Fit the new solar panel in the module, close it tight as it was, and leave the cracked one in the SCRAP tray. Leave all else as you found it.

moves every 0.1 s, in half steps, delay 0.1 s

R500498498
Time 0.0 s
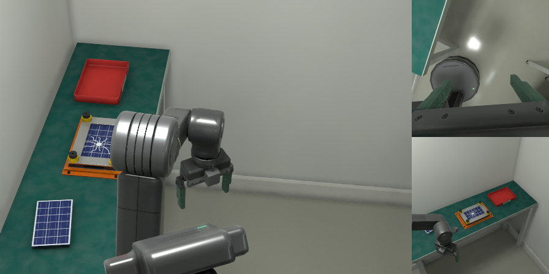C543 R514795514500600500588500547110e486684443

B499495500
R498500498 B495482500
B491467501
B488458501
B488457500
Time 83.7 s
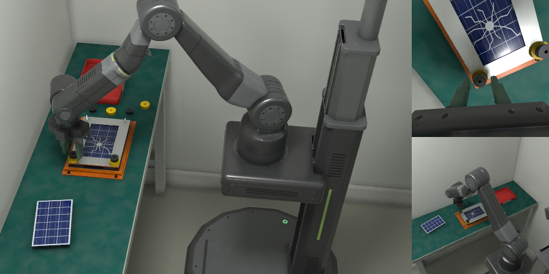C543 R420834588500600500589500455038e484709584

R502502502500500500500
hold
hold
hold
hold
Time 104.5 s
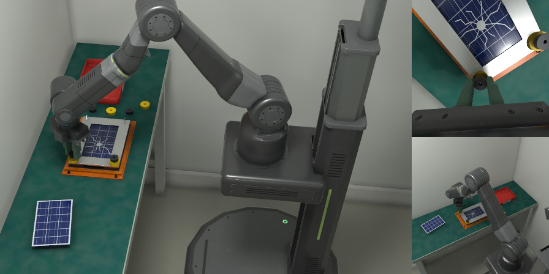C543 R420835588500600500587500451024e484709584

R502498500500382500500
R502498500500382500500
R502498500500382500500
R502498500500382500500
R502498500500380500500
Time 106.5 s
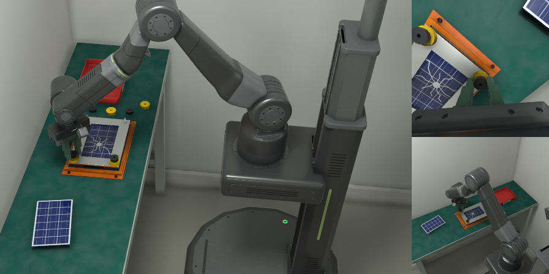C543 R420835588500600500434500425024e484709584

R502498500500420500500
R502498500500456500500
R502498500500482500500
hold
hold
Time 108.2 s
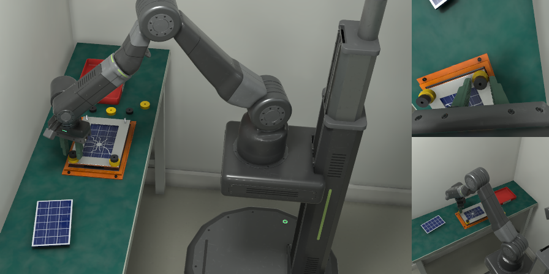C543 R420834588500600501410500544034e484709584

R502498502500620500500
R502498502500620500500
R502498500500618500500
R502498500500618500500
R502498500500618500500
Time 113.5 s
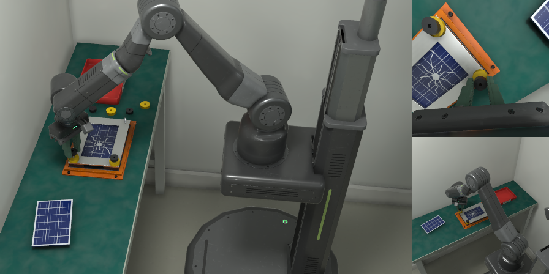C543 R419831588499600500438500422024e485708584

R500492472500526500500
R497512446500546500500
R495528426498562500500
R495550426498570500500
R495564440500570500500
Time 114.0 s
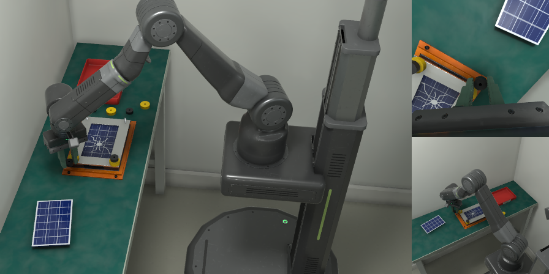C543 R418834575500600500412500452024e485709578

R500556464500554500500
R500536484500536502500
R502516496500518502500
R502506500500504500514
hold
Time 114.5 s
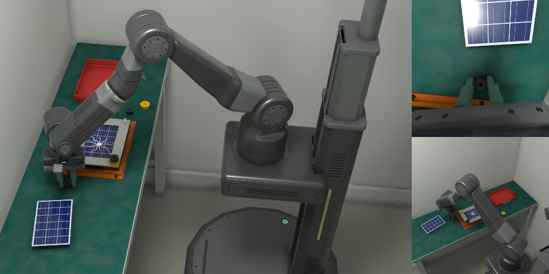C543 R418845568500600500401500487024e480717571

hold
hold
hold
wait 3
R502476502498506500508
R502452506498512500500
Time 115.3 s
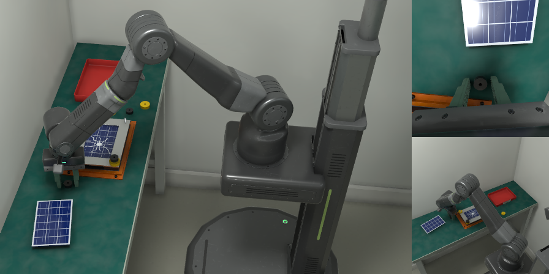C543 R418845568500600500401500486038e479717571

R502434522500522502500
R504430542500532500500
R507452564500542500500
R509480578500550500500
R509496572500552500500
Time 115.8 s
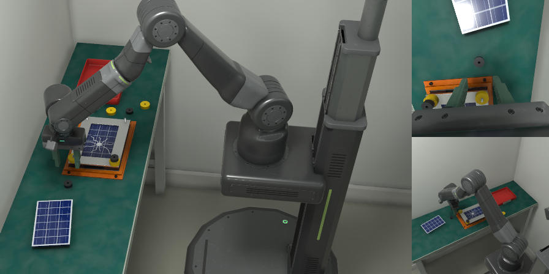C543 R419831576500600500401500512046e486708578

R505500552500550500500
R504514528500544500500
R504528510500538500500
R502532502502526500500
R500528500500514500500
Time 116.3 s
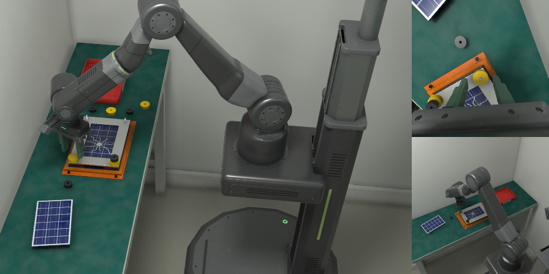C543 R420833588500600499415500553046e484708584

R502518500500506500500
R502508502500502500479
hold
hold
hold
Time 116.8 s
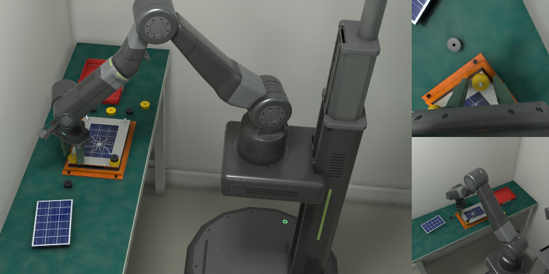C543 R420838588500600500419500559042e482711584

hold
hold
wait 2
R502476500500516500500
R502456500500534500500
R502456500500556500500
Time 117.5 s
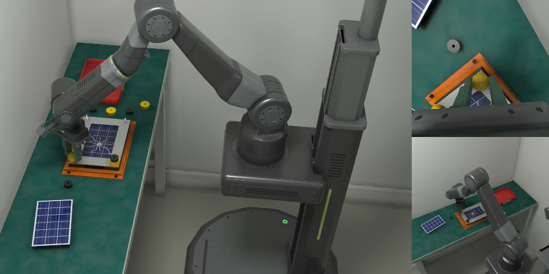C543 R419835588500600500425500566030e483710584

R504468496500576500500
R512482482500586500500
R524496464500588500500
R535514442500590500500
R545532428500590500500
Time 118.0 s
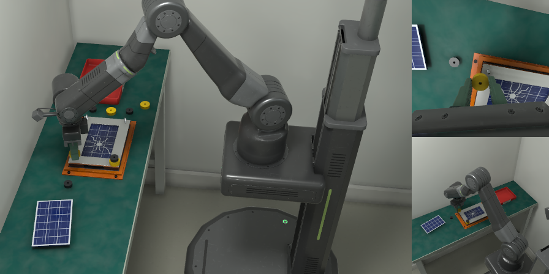C543 R423830583500600500489500599030e488705582

R545552426500588500500
R539564434498584500500
R528556456498566500500
R516538478500544500500
R508518492500522500500
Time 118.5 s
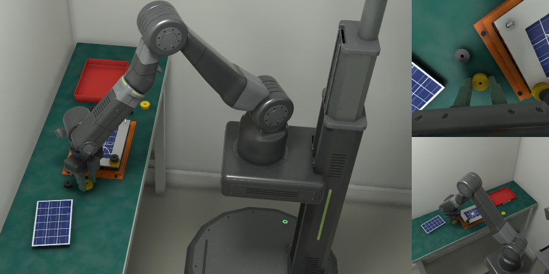C543 R433844566500600501558499582030e487709570

R502506498498506502516
hold
R502500502500500500500
hold
hold
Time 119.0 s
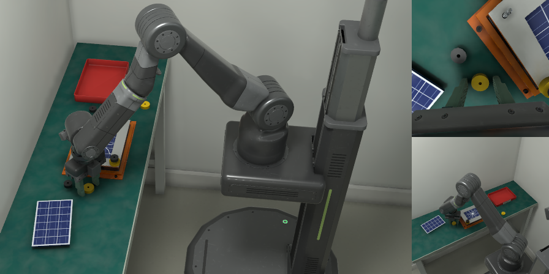C543 R433846565500600500563500578046e486711569

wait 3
R502476504500512500492
R508450508500526500500
R520428522500546500500
R534422540500564500500
R547442558500574500500
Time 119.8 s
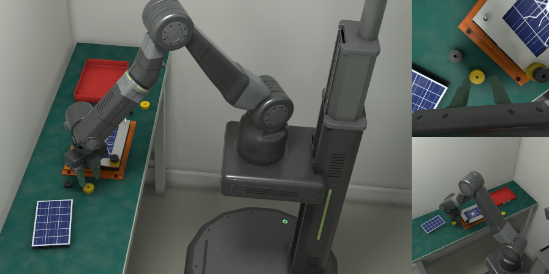C543 R435836567500600500577499564038e492705572

R555470565500578500500
R553490563500578500500
R547498556500578500500
R532510538500576500500
R518520520500570500500
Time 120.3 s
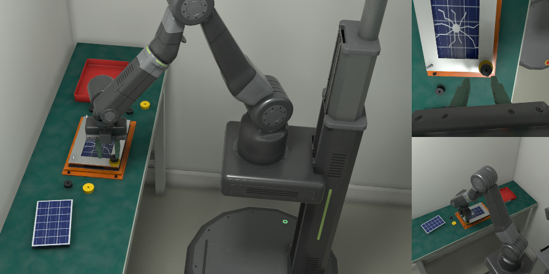C543 R448828583500600500600500496038e502695582

R508528506500552500500
R502528502500534500500
R500518500500516500500
R500506500500504500462
R502500500
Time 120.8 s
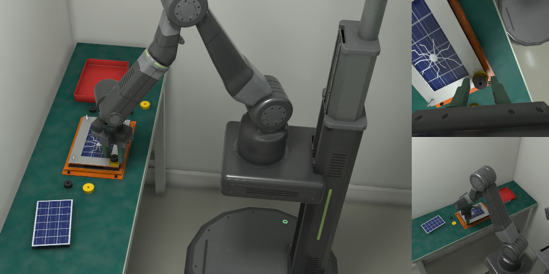C543 R450835586500600500589500455038e498697582

hold
hold
hold
hold
hold
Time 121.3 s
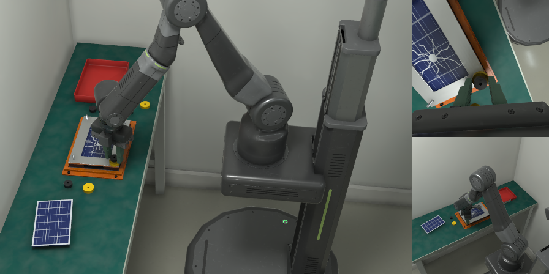C543 R450835586500600500589500455023e498697582

hold
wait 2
R502498500500452500500
R500498500500402502500
R500498500500382502500
R500498500500380502500
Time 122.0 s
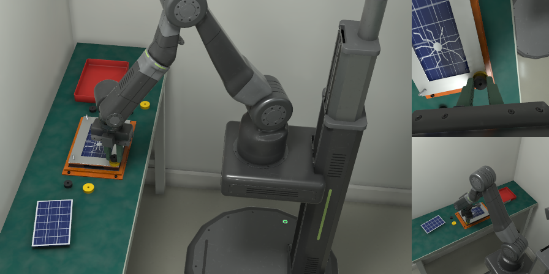C543 R450835586500600500599500489022e498697582

R500498500500380502500
R502498500500382502500
R502498500500382502500
R502498500500382502500
R502498500500382500500
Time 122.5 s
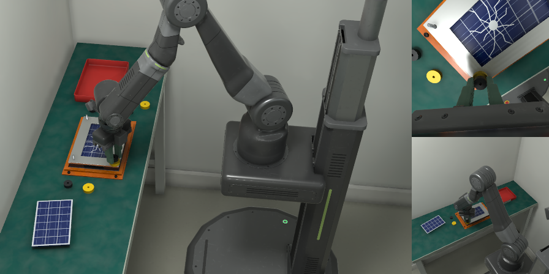C543 R450835586500600500552500585022e498697582

R502498500500382500500
R502498500498380500500
R502498500500380500500
R502498500500382500500
R502498502500382500500
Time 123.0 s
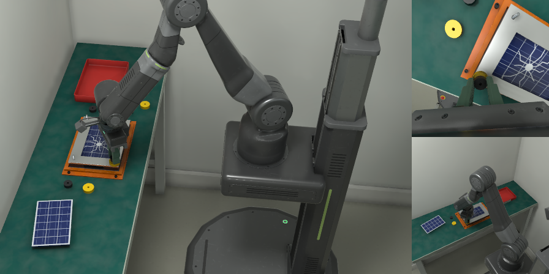C543 R450835586500600500445500584022e498697582

R502498502500382500500
R502498502500382500500
R502498500500382500500
R502498500500382500500
R502498500500382500500
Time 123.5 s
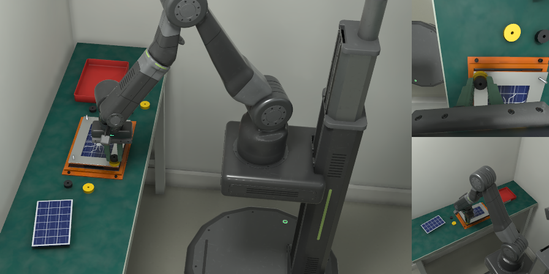C543 R450835586500600500401500487022e499697582

R502498502500382500500
R502498502500380500500
R502498500500386500512
R502498500500420500500
R502498500500456500500
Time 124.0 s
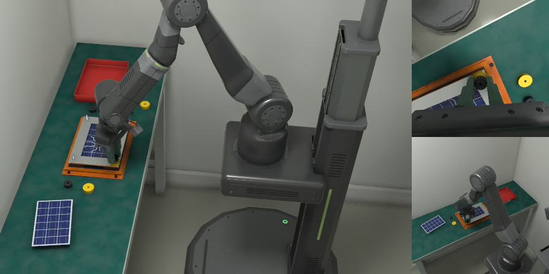C543 R450835586500600500467500406022e499697582

R502498500500482500500
hold
hold
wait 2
R500500502500550500500
R500500502500600500500
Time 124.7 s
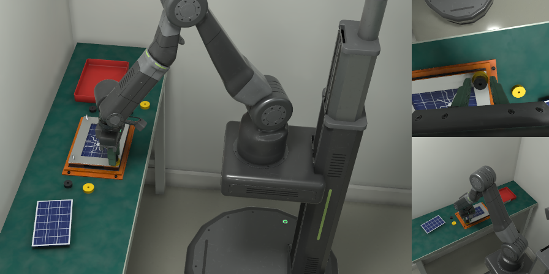C543 R450835586500600500487500401034e499697582

R502498500500616500500
R502498500500618500500
R502498500500618500500
R502500502500618500500
R502498502500618500500
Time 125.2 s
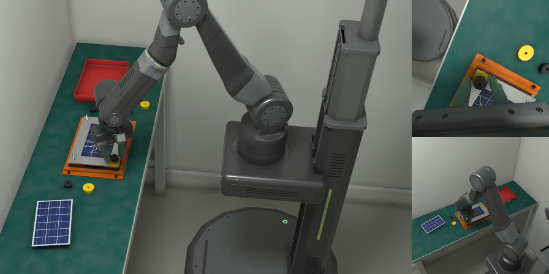C543 R450835586500600500408500461034e498697582

R502498500500618500500
R502498500500618500500
R502500500500618500500
R502500500500618500500
R502498500500618500500
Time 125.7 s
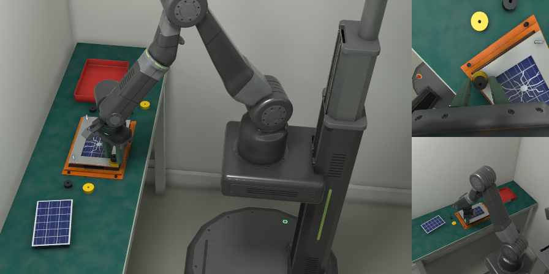C543 R450835586500600500425500566034e498697582

R502498502500620500500
R502498502500620500500
R502498500498618500500
R502498500498618500500
R502500500500618500500
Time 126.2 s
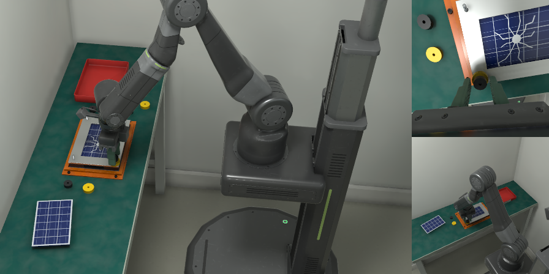C543 R450835586500600500528500596034e499697582

R502500500500618500500
R502498500500618500500
R502498502500618500500
R500498502500618500500
R502498500500618500500
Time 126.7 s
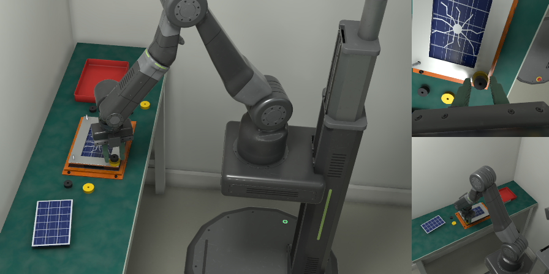C543 R450835586500600500599500517034e498697582

R502498500500618500500
R502500500500612502483
R502500500500580502500
R502498500500544500500
R502498502500518500500
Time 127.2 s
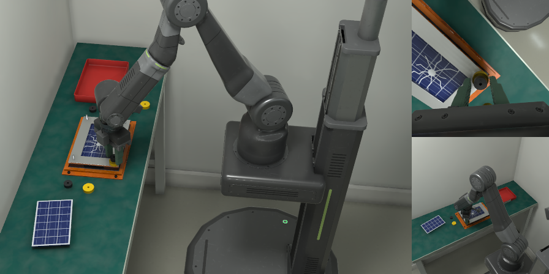C543 R450835586500600500567500426034e499697582

R502498502500506500500
hold
hold
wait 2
R502498500500450500500
R502498500500400500500
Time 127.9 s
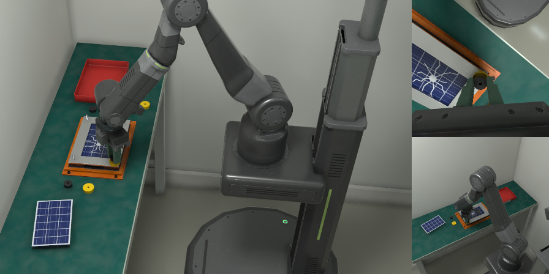C543 R450835586500600500560500420022e499697582

R502498500500382500500
R502498502500382500500
R502498502500382500500
R502498500500382500500
R502498500500382500500
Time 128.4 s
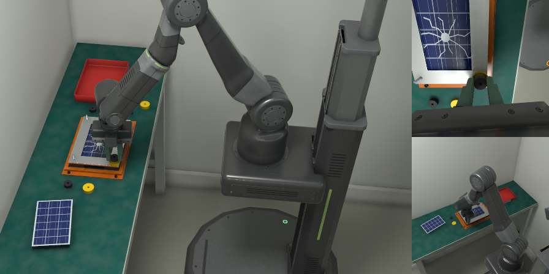C543 R450835586500600500599500512022e499697582

R502498500500380500500
R500498500500380500500
R500498500500382500500
R502498500500382500500
R502498500500382500500
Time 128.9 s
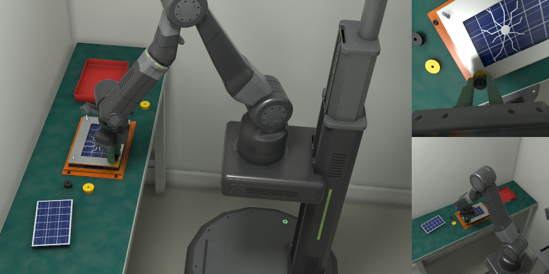C543 R450835586500600500532500595022e498697582

R502498500500382500500
R502498500500382500500
R502498500500382500500
R502498500500382500500
R502498500500380500500
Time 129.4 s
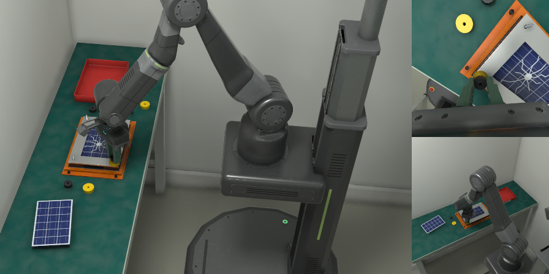C543 R450835586500600500428500570022e498697582

R502498500500380500500
R502498500500382500500
R502498500500382500500
R502498500500382500500
R502498500500382500500
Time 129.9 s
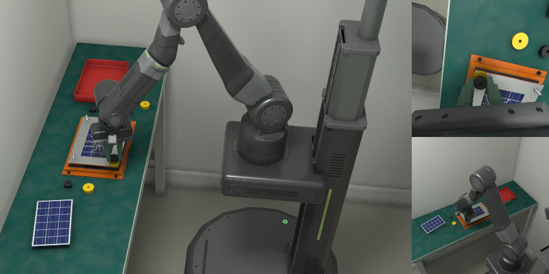C543 R450835586500600500406500465022e499697582

R502498500500382500500
R502498500500388500511
R502498500500420500500
R502498500500456500500
R502498502500480500500
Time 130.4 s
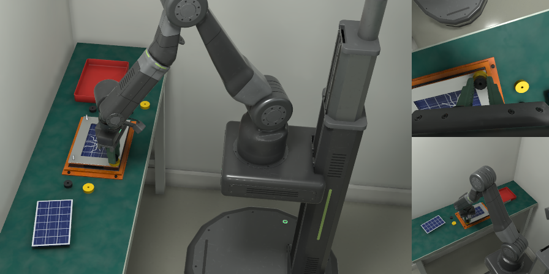C543 R450835586500600500478500402022e499697582

hold
R502500500
hold
hold
hold
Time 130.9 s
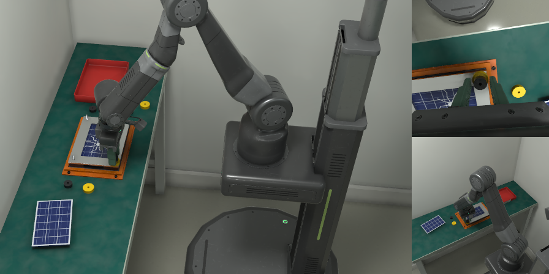C543 R450835586500600500487500401033e499697582

R502498502500550500500
R502498502500600500500
R502498500500618500500
R502498500500618500500
R502498500500618500500
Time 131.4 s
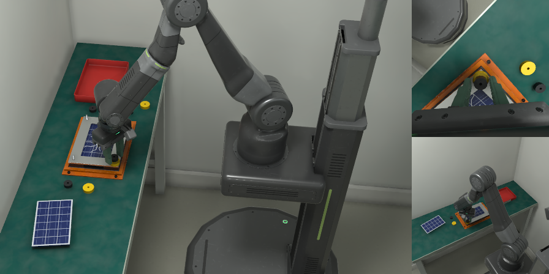C543 R450835586500600500426500433033e499697582

R502500500500618502500
R502500500500618502500
R502498502500618500500
R502498502500618500500
R502498500500618500500
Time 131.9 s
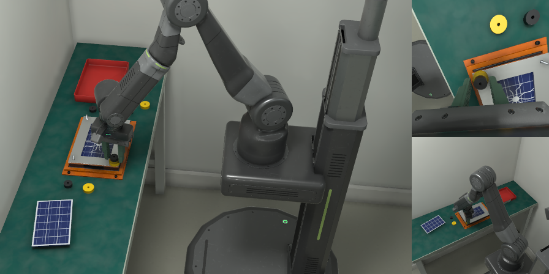C543 R450835586500600500407500538033e499697582

R502498500498620500500
R502498500498620500500
R502500500500618500500
R502500500500618500500
R502498502500618500500
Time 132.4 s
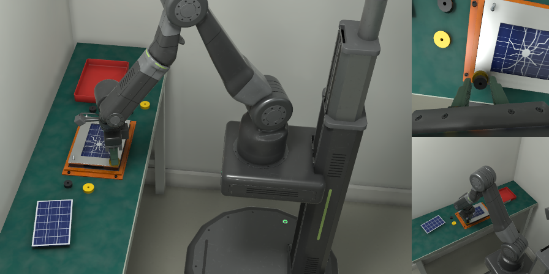C543 R450835586500600500494500600033e499697582

R502498502500618500500
R502498500500618500500
R502500500500618500500
R500498500500618500500
R500498500500618500500
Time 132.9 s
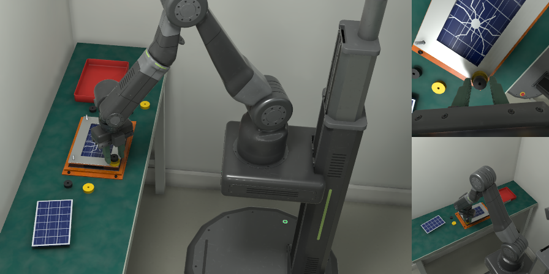C543 R450835586500600500588499548033e499697582

R502498500500618502500
R502500502500618502500
R502498502500618500500
R502498500500612500484
R502498500500580500500
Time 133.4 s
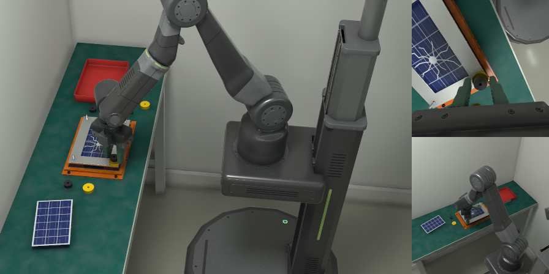C543 R450835586500600500582500443033e499697582

R502500500500544500500
R502500500500520502500
hold
R502498502
hold
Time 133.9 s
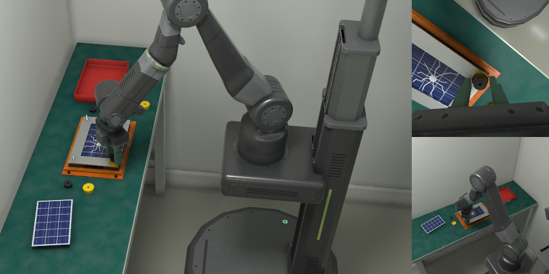C543 R450835586500600500560500420033e499697582

hold
hold
hold
R502498500500450500500
R502498500500400500500
R502498500500382500500
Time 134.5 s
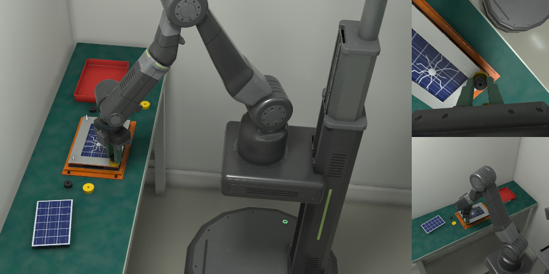C543 R450835586500600500579500439023e499697582

R502498500500382500500
R502498500500382500500
R502498500500382500500
R502498500500382500500
R502498500500382500500
